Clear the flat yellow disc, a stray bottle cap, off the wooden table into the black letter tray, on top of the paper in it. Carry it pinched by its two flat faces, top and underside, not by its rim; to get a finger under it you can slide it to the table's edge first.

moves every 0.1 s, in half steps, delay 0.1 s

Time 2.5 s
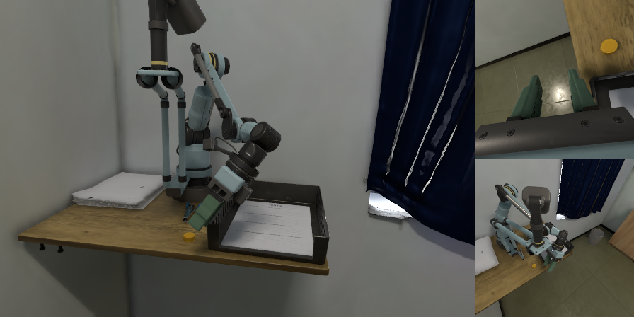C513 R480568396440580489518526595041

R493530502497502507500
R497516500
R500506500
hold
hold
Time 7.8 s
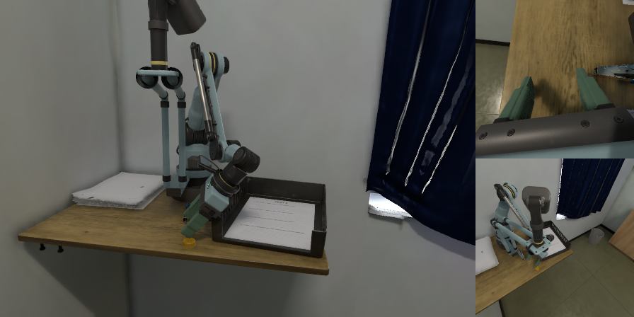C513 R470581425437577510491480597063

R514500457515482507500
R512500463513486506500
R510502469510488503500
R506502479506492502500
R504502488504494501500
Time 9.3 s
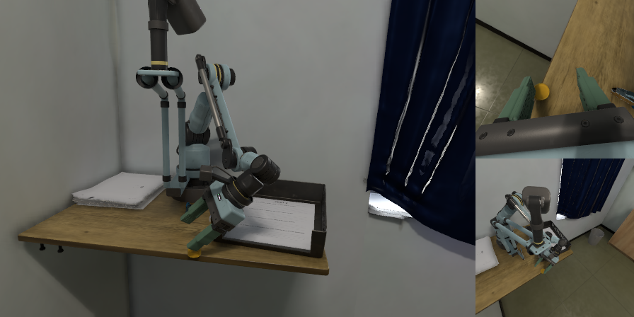C513 R474577406428569509466455582063

hold
hold
R501500496503498500495
R502502491506494499481
R504504485512488502500
R506508479517482501477
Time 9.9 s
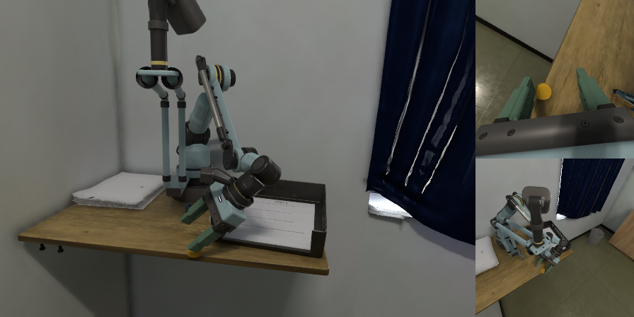C513 R474577405429569509464453580063

R506516479520480501500
R505522481520480501500
R501526486520480501500
R501528493520480501500
R496528502518484499500
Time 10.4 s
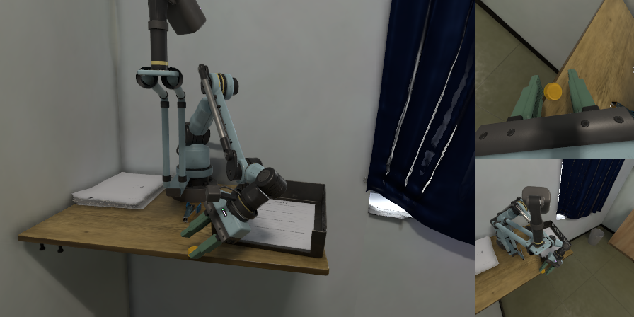C513 R476582400426567508452440564040

R494524508516486500500
R491516511513488500500
R494510511508490499500
R494508508506494499500
R496504505
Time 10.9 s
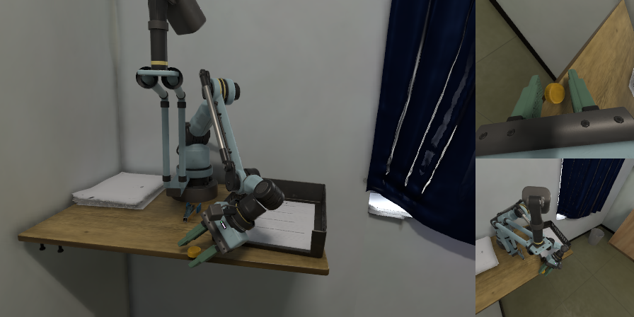C513 R474587402425566508445432549040

R497498503502500501500
R499494502
R500490500
R500486500
R500484500
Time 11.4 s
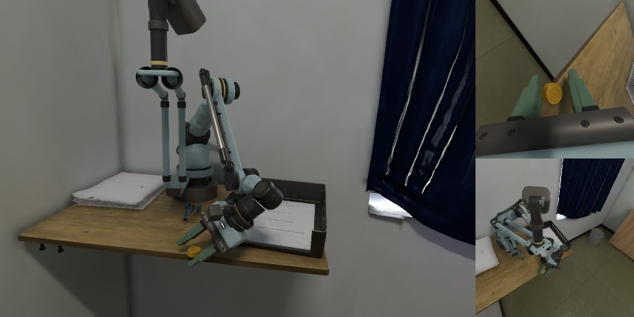C513 R473587403425566508445431547040

R500486500
R500488500
R500492500
hold
hold
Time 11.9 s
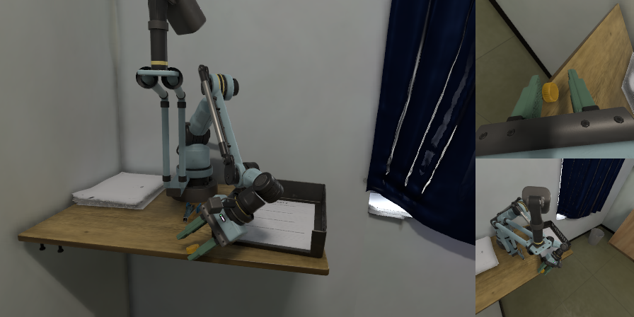C513 R473583403425566508445431547040

R500500500500500500460
hold
hold
hold
hold
hold
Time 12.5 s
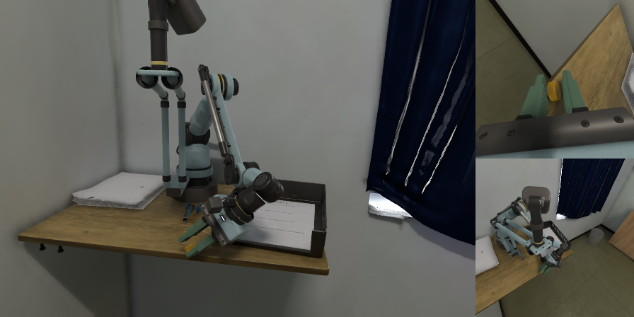C513 R473583403425566508445431547018

hold
hold
R500498500
R502492504500498500500
R502484510
R503470518500498500500
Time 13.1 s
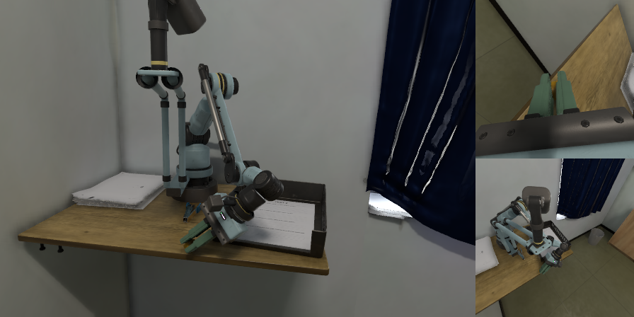C513 R474582403425566508445431547012

R505460525500498500500
R505464522500496500500
R504476514
R502488507
hold
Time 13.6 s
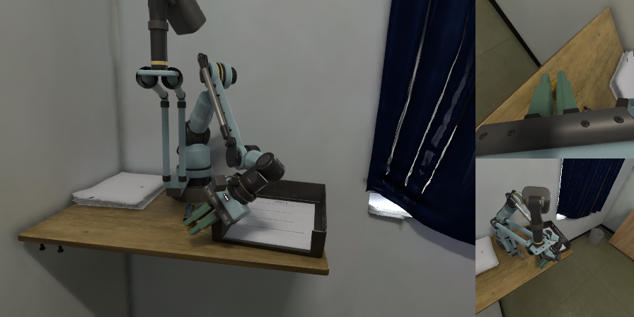C513 R475574408425566506443431545012

hold
hold
R503488503500498500500
R511470506500496497500
R523452516501490496500
R535442526501482496500
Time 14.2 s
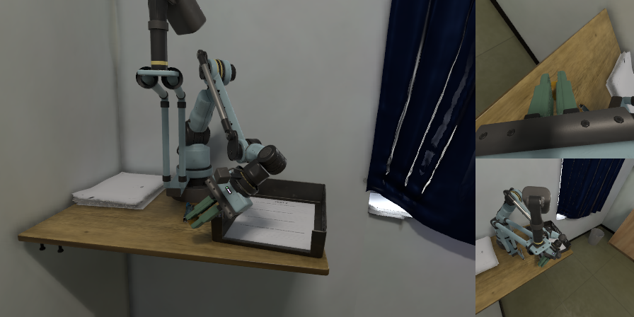C513 R476570409426567504442432544012

R552450537499474494500
R566466546499468494500
R575490553501466496500
R580510557501464496500
R577528554500464500500
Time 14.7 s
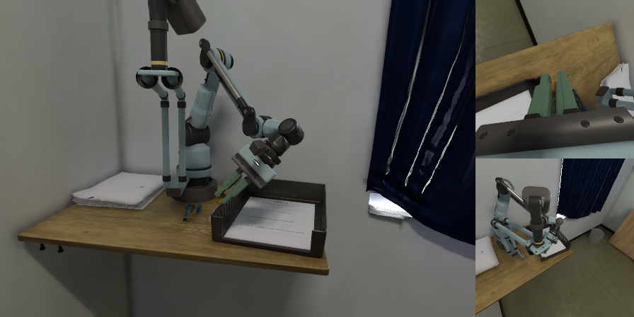C513 R492561421430570485429435527012

R575540553499464502500
R572552551499466504500
R568558547499468504500
R555556537499474504500
R543552530499480504500
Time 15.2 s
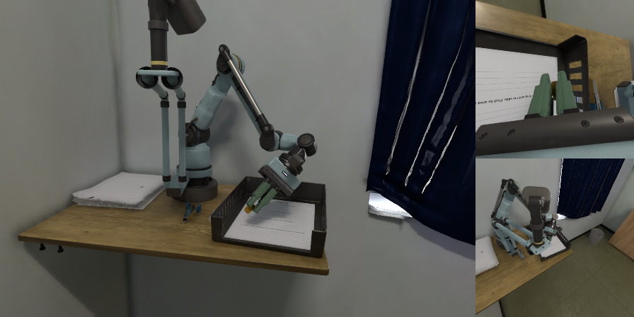C513 R511573434436567463426433505012

R526540519499488502500
R511528509499496502500
R503518503
R500510500500500500500
hold
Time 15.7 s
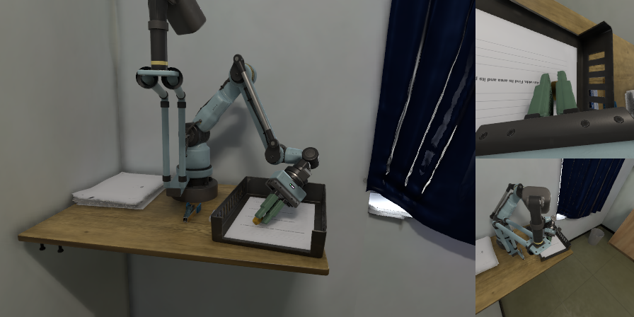C513 R516581437438565457428431500012

hold
hold
R500500500500500500510
hold
hold
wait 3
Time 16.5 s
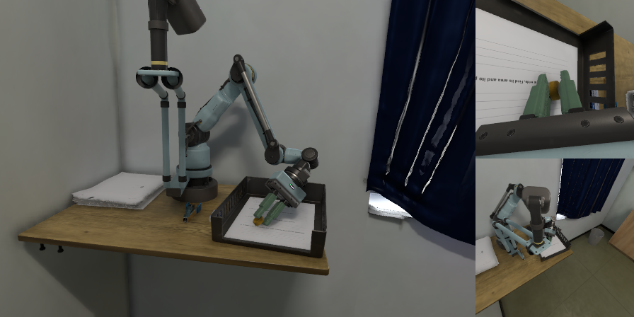C513 R516582437438566457427431500022

R503500500
R506500499
R510500500
R516500500
R521498499
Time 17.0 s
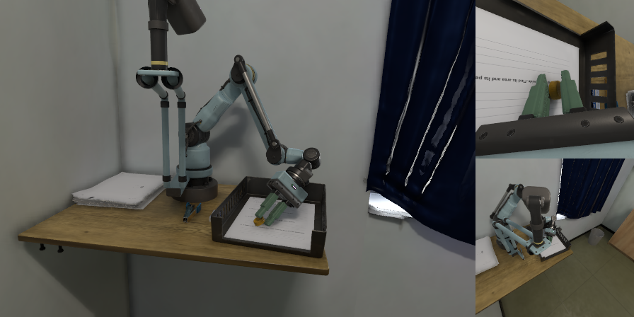C513 R517582437438566457427431500022

R523498500
R523494500
R521484499
R518468499500500500509
R513450500
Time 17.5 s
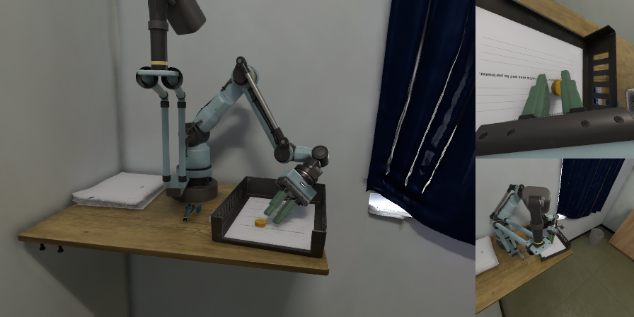C513 R523579437438566457427431500022

R507434501500500500527
R504426501
R503434500500500500523
R501452498
R500472500
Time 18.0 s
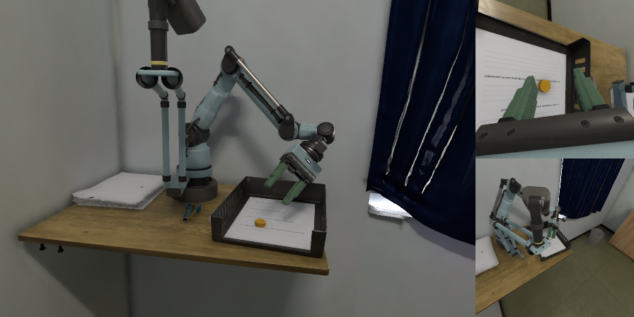C513 R525563437438566457427431500056

hold
R500498500
hold
hold
hold
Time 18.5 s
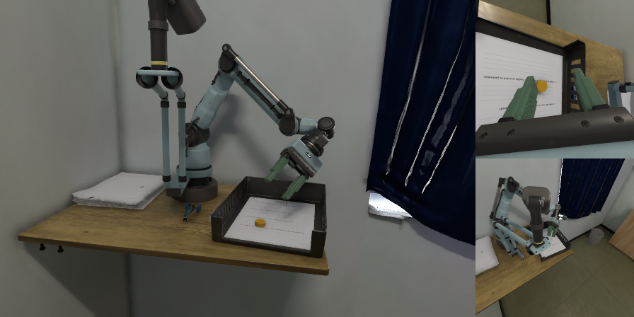C513 R525560437438566457427431500056

hold
hold
hold
hold
hold
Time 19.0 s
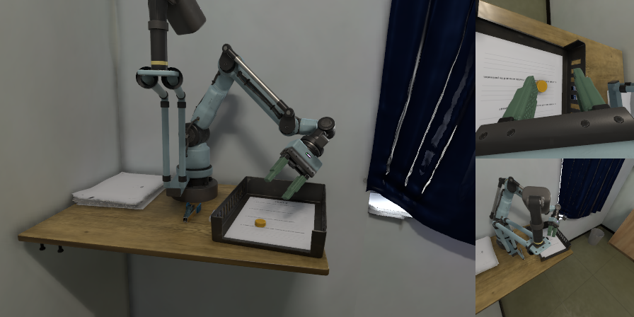C513 R525560437438566457427431500056

done
